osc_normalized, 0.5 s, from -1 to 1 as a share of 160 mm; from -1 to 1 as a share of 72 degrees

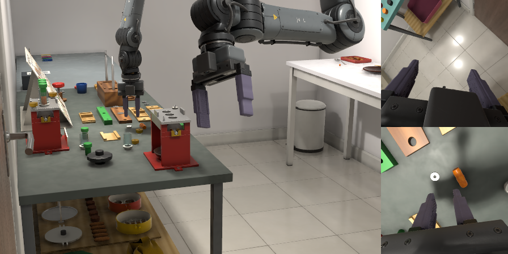R 193 -553 64, 0 1 -100, -84 54 0, 33. L 527 493 327, 18 44 -88, 29 -88 -37, 94. Base. Camera 1137 1326 593, -52 -81 -27, -84 54 0

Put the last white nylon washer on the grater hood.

[-0.008, -0.192, -0.090, 0.000, -0.003, 0.015, 0.30, 0.000, 0.000, 0.000, 0.000, 0.000, 0.000, -1.00, 0.000, 0.000, 0.000]
